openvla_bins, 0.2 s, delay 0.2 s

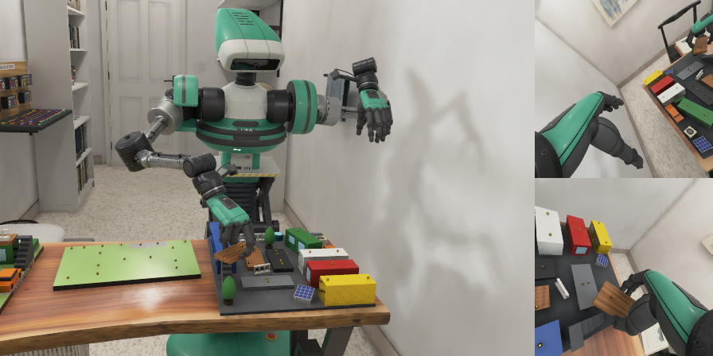R -78 173 1117, -4 96 26, 81 18 -56, 45, tips 15 17 124, 23 77 125, 6 77 125, -10 41 57, -22 41 52. L 297 -130 1387, -6 97 25, -18 -26 95, 96, tips 15 12 123, 21 -106 124, 4 -106 125, -13 -107 122, -28 -104 102. Base. Camera 1336, 5 -97 -25

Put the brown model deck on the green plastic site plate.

115 126 135 129 99 121 82 128 128 128 128 128 128 128 128 128 128 128 128 128 128 128 128 128 128 128 128 128 255 128 128 128 128 128 128 128 128 128 128 128 128 128 128 128 128 128 128
